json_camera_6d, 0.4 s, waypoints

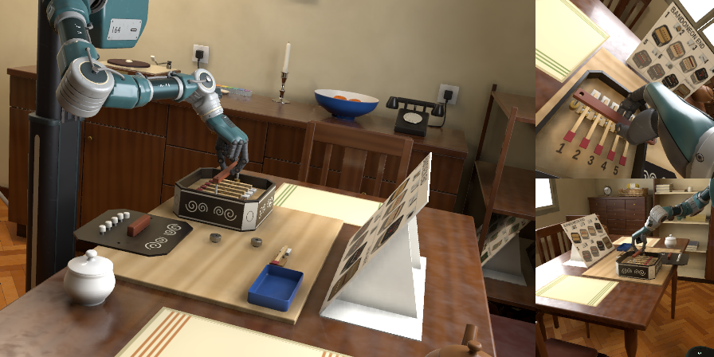R -98 -27 1568, -13 95 27, 95 19 -23, 12, tips 15 32 124, 24 59 125, 6 59 125, -10 41 58, -21 39 53. Base. Camera 1321, 13 -95 -28
{"arm": {"position": [-0.098, -0.027, 1.568], "rotation": [0.273, -0.230, 0.934, 0.953, 0.195, -0.230], "gripper": 0.012, "thumb": [0.015, 0.032, 0.124], "index": [0.024, 0.059, 0.125], "middle": [0.006, 0.059, 0.125], "ring": [-0.010, 0.041, 0.058], "little": [-0.021, 0.039, 0.053]}, "base": [0.000, 0.000, 0.000]}

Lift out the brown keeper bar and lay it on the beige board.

{"arm": {"position": [-0.097, -0.035, 1.566], "rotation": [0.273, -0.230, 0.934, 0.953, 0.196, -0.230], "gripper": 0.000, "thumb": [0.016, 0.043, 0.120], "index": [0.023, 0.052, 0.123], "middle": [0.006, 0.053, 0.123], "ring": [-0.010, 0.042, 0.056], "little": [-0.022, 0.042, 0.051]}, "base": [0.000, 0.000, 0.000]}
